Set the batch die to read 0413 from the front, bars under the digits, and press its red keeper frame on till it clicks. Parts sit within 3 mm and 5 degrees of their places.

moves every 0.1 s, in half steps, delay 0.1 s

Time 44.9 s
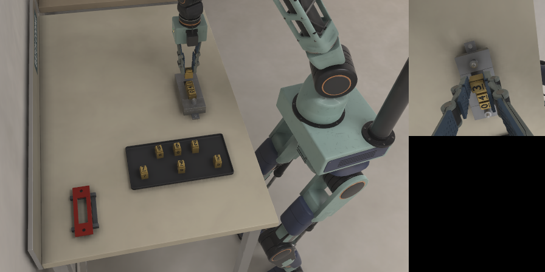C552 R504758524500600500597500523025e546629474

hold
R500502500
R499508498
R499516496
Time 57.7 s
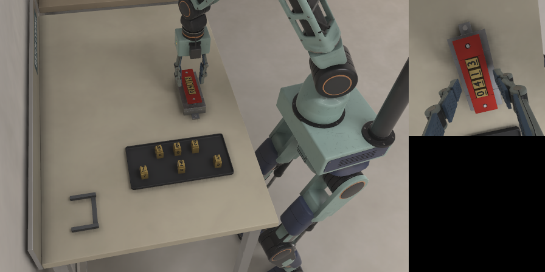C552 R506757514499600500597501522063e553624470

R502414501
R500436500501500498500
R500472500
hold
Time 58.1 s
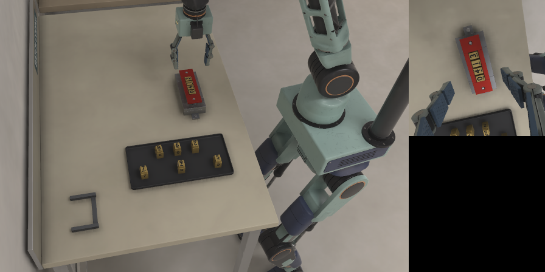C552 R507741514500600500597500522084e562620469

hold
hold
hold
hold
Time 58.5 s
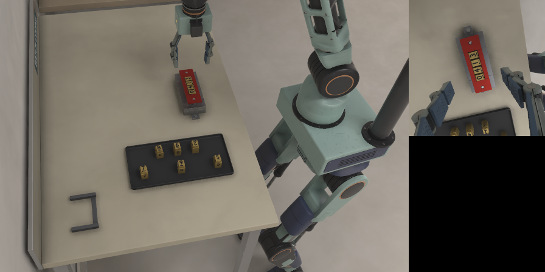C552 R506741514500600500597500522084e562620469

hold
hold
hold
hold
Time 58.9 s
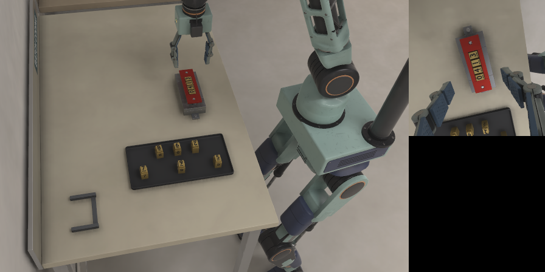C552 R506741514500600500597500522084e562620469

hold
hold
hold
hold
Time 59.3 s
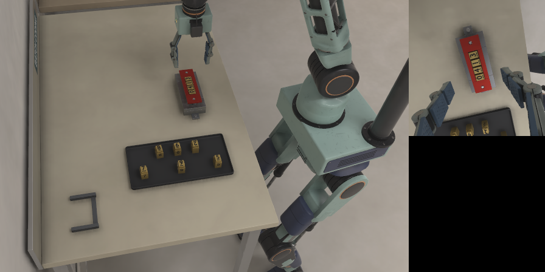C552 R506741514500600500597500522084e562620469

done
